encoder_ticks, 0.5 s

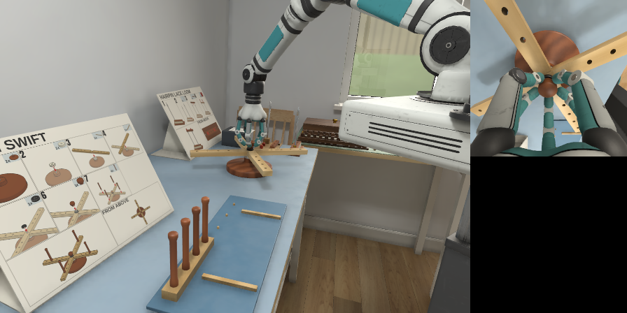R joints 0 57 77 0 46 -164, 698 0 114, 0 0 -100, -96 27 0, 32, tips 0 -26 147, 23 -7 147, 13 18 147, -14 19 147, -23 -7 147. Torso joints 774. Camera -209 736 428, 77 -56 -31, -58 -81 4
2049,2699,2921,2047,2573,181,32,0,-26,147,23,-7,147,13,18,147,-14,19,147,-23,-7,147,774

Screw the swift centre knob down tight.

2048,2697,2924,2046,2568,812,13,0,-14,141,6,-2,139,4,6,139,-5,6,138,-7,-2,138,774
